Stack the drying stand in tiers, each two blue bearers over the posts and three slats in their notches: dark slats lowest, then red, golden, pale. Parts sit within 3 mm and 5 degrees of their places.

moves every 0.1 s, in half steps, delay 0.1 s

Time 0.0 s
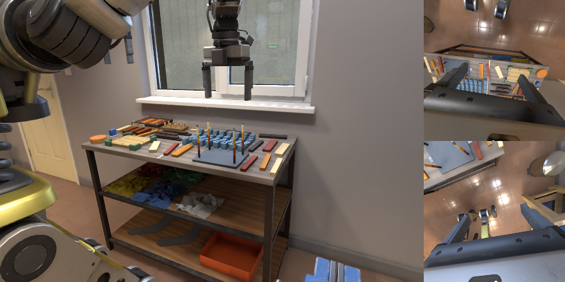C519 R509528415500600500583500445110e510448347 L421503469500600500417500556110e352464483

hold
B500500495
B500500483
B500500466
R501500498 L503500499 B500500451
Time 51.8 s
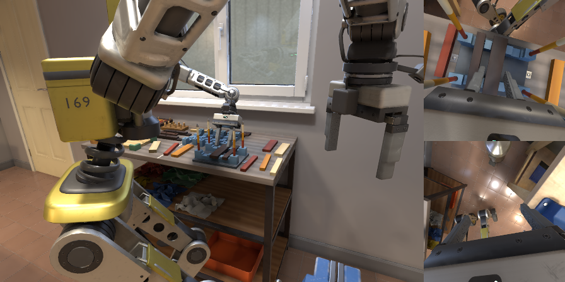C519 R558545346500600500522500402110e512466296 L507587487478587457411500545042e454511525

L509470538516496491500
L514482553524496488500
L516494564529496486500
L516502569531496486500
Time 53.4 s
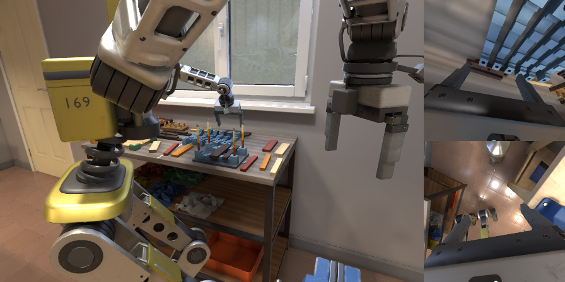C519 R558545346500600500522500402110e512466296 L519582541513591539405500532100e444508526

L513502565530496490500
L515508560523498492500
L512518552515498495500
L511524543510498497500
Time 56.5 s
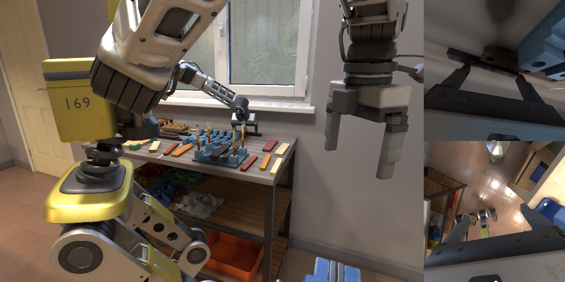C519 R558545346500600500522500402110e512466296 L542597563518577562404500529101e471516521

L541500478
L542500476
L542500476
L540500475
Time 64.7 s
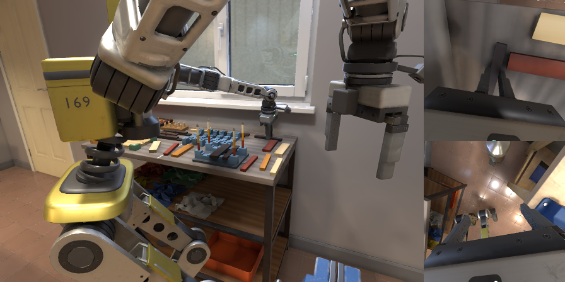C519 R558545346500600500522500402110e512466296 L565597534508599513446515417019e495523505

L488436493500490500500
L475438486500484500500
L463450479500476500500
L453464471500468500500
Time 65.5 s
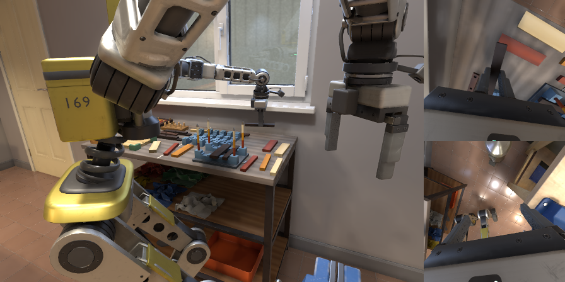C519 R558545346500600500522500402110e512466296 L553578527505599515472516405019e478513518

L445478465497462501500
L445478465497462501500
L447480466499462502500
L447482466500462500500
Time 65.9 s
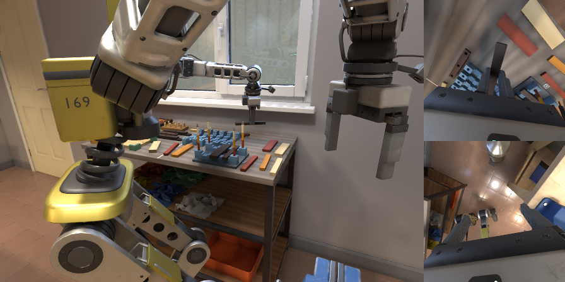C519 R558545346500600500522500402110e512466296 L541573520500599516499516401019e469511522

L445488465500462500500
L445496465499462502500
L446504464499462502500
L447512464500462500500
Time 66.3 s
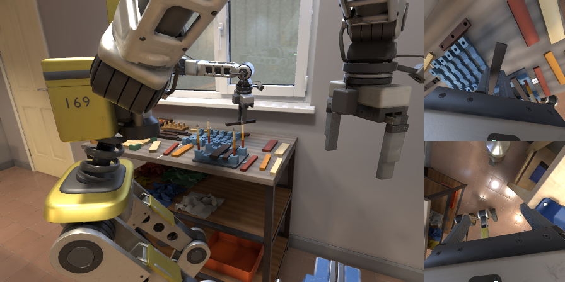C519 R558545346500600500522500402110e512466296 L528570511495599515530516406019e462510524

L445516465500462500500
L445516465497462501500
L446516464497462501500
L447516464500462500500
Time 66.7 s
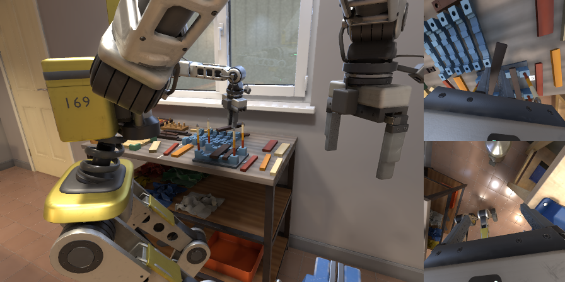C519 R558545346500600500522500402110e512466296 L516573503491599513555515418019e455510525

L447516466500462500500
L445518465500462500500
L447520466499464502500
L452522468499466502500
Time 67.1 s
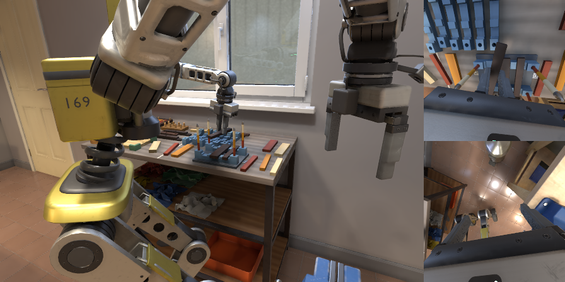C519 R558545346500600500522500402110e512466296 L505577496488599510576515437019e449511525

L463528475500472500500
L474534483500482500500
L485532490500490500500
L493526495
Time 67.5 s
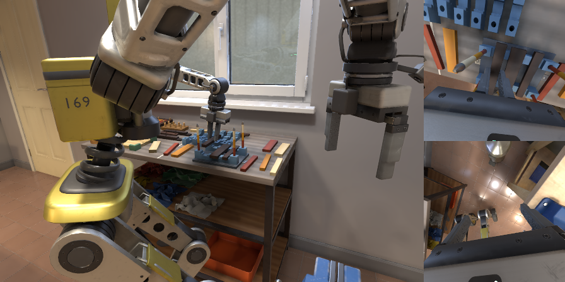C519 R558545346500600500522500402110e512466296 L496583490486599507587516453018e446511525

L499516497500498500500
L502508501
hold
hold
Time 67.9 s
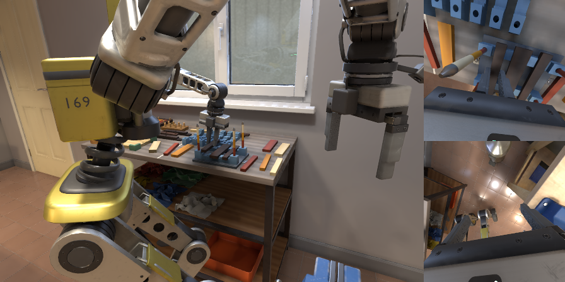C519 R558545346500600500522500402110e512466296 L496586489486599507588516456018e447512525

hold
L499504502
L501510503500502500500e506496500
L501516503
L502518501
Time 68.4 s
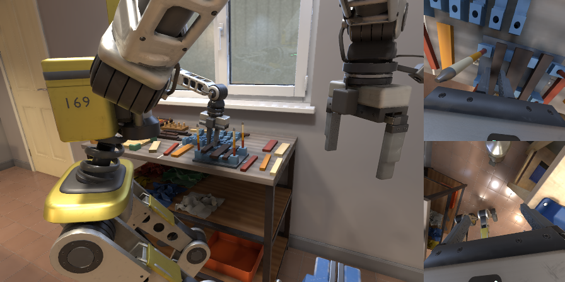C519 R558545346500600500522500402110e512466296 L496588490486599507588516455018e447512525

L498516499
L500510500
L500504500
L500502500
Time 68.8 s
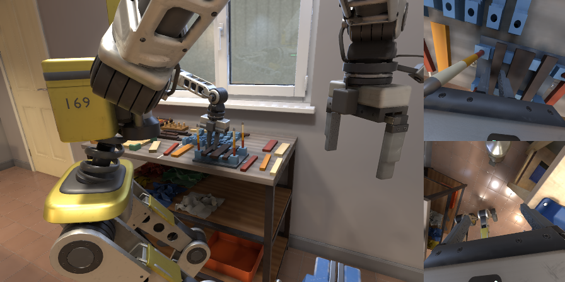C519 R558545346500600500522500402110e512466296 L496591490486599507588516455018e448513525

hold
hold
L500500500
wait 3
L500500500500500500510
L500500500500500500509
hold
hold
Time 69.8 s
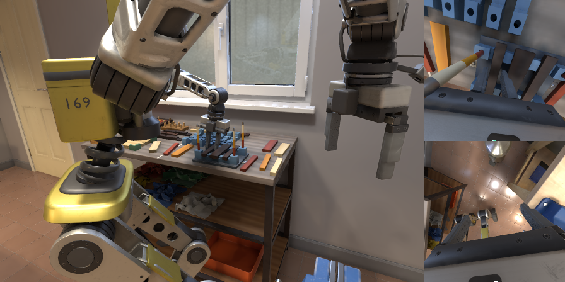C519 R558545346500600500522500402110e512466296 L496591490486599507588516455027e448513525

L500498500
L500490500
L499474502
L499454502
L498434499
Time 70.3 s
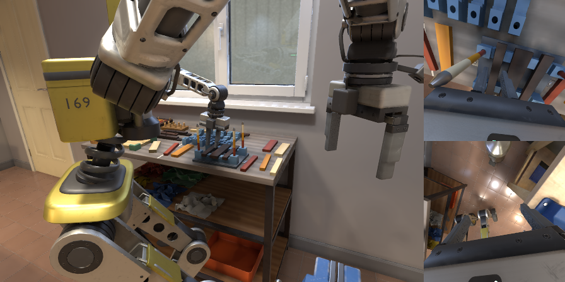C519 R558545346500600500522500402110e512466296 L496587490486599507588516455027e447512525

L501416498
L501408503
L502410512
L503420525498500499500
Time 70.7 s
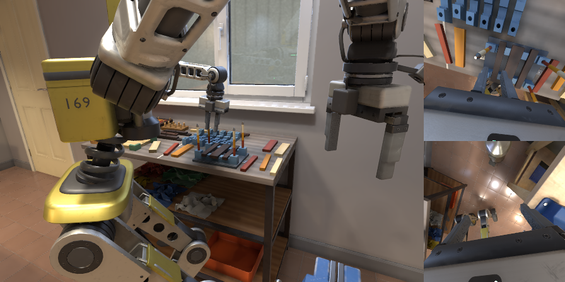C519 R558545346500600500522500402110e512466296 L496571490486599507588515455027e444508526

L506440545497500497500
L510464566496500494500
L512488584497500492500
L513506591497500492500
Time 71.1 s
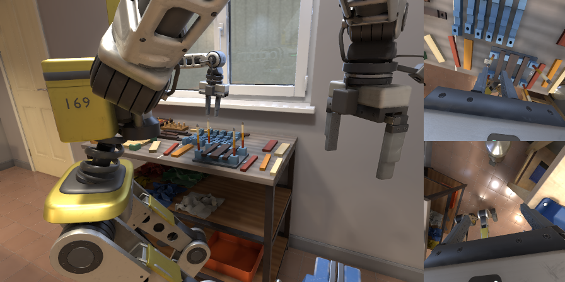C519 R558545346500600500522500402110e512466296 L497558501490599505588511454027e437506525

L514526589497500492500
L512544584498500493500
L510560579498500493500
L510568573498500495500
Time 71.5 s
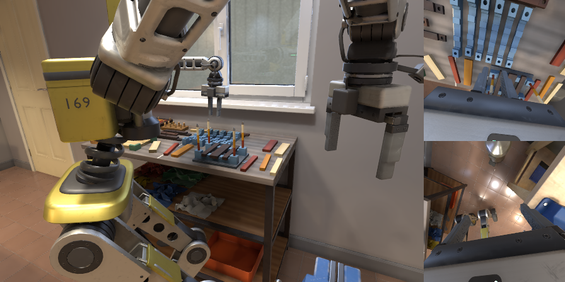C519 R558545346500600500522500402110e512466296 L500565520495600502589506454027e431506524

L510572566498500495500
L510574558498500493500
L506570545
L503560529
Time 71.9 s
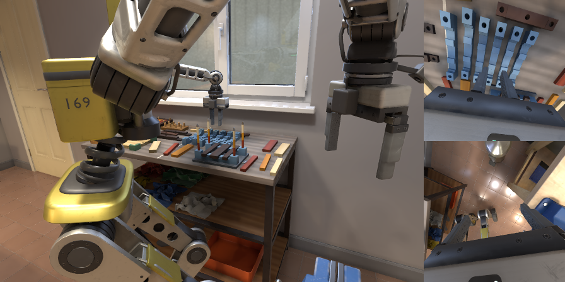C519 R558545346500600500522500402110e512466296 L502580534499600500589501454027e433507525

L503544514501500498500
L502528505
L500514500
L500506500
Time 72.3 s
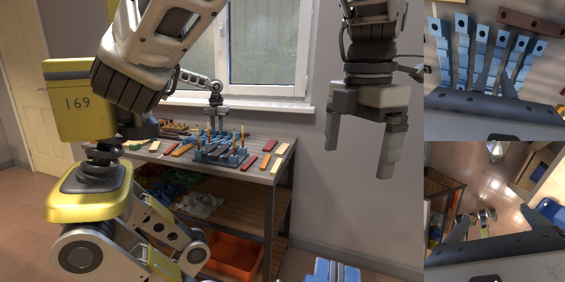C519 R558545346500600500522500402110e512466296 L502588537500600500589500454027e436508525

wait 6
L502500501
hold
hold
hold
L500510500
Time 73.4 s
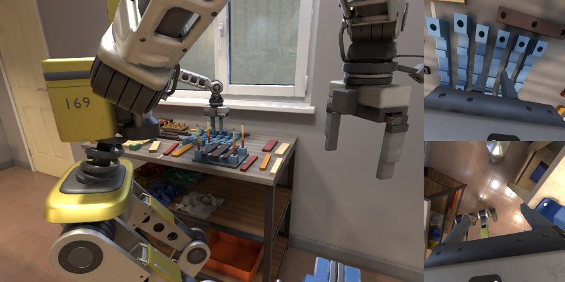C519 R558545346500600500522500402110e512466296 L502589537500600500589500454027e436508525

L500524500
L500536500
L500540500
L499532502
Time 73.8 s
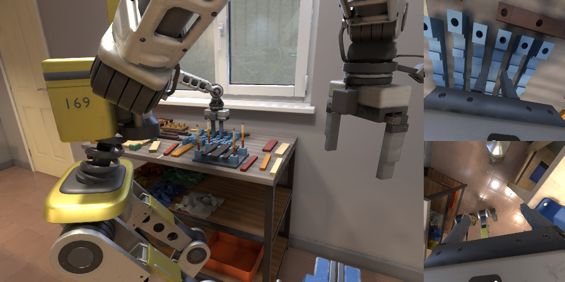C519 R558545346500600500522500402110e512466296 L503594537500600500589500454027e438509525

L500520500
L500510500
hold
hold
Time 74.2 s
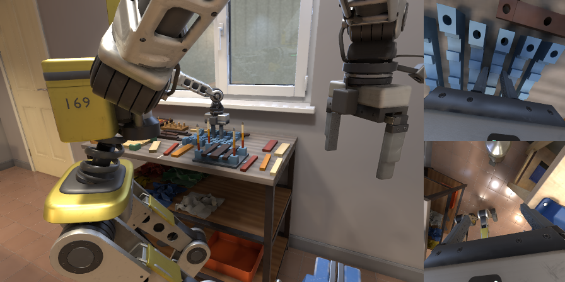C519 R558545346500600500522500402110e512466296 L503598537500600500589500454027e439511525

L500500500500500500473
hold
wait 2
L500498500
L501488498
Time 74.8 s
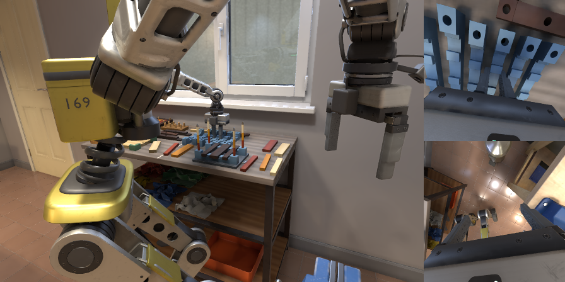C519 R558545346500600500522500402110e512466296 L503598537500600500589500454021e439511525

L501472498500502500500
L503450493500508500500
L504428484498514499500
L505412476498522499500
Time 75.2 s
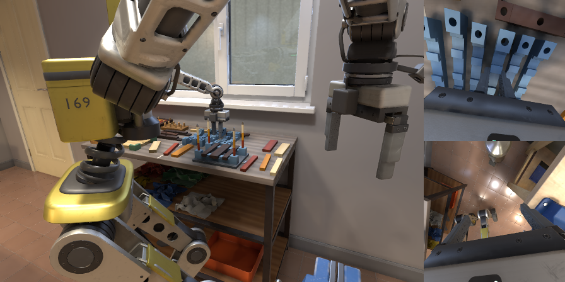C519 R558545346500600500522500402110e512466296 L503593536500600500588500452021e437509525

L506402468500530500500
L508400464499536502500
L508402462499538502500
L508412462500538500500
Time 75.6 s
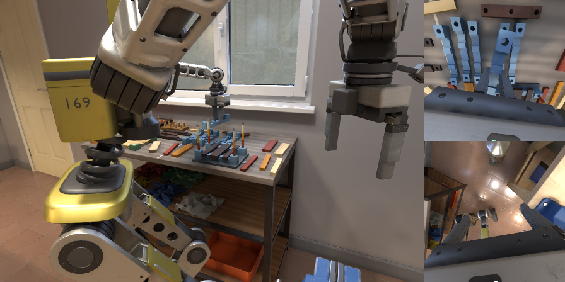C519 R558545346500600500522500402110e512466296 L504572530500600500576500435021e433506525

L508426462500538500500
L509450461499538502500
L509472461497538501500
L508488462498538499500
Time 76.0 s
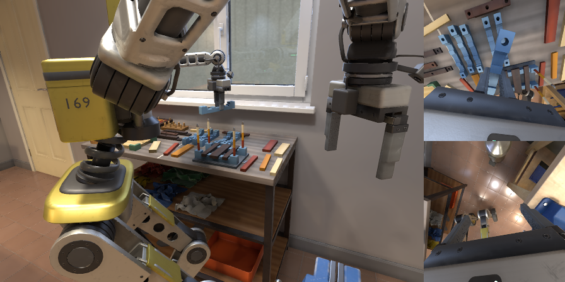C519 R558545346500600500522500402110e512466296 L506556522500600500554500416021e434505525

L508496462500538500500
L509500461500538500500
L509500461500538500500
L508500462498538499500
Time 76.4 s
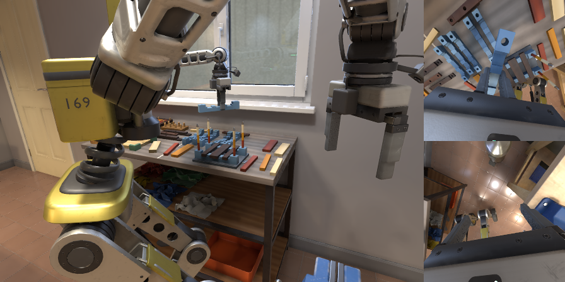C519 R558545346500600500522500402110e512466296 L508555514500600500528500404021e437506525

L508500462498538499500
Re500500500 L506500462500538500500e517494500
L507500460500538500500
L509498461500538500500
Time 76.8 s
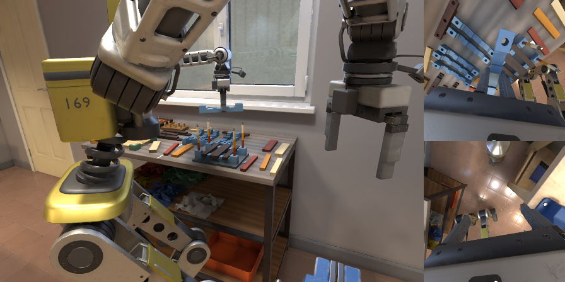C519 R558545346500600500522500402110e512466296 L509555506500600500499500400021e440506525

L508500462500538500500
L508500464500536500500
L508502464500534500500
L505506470500530500500
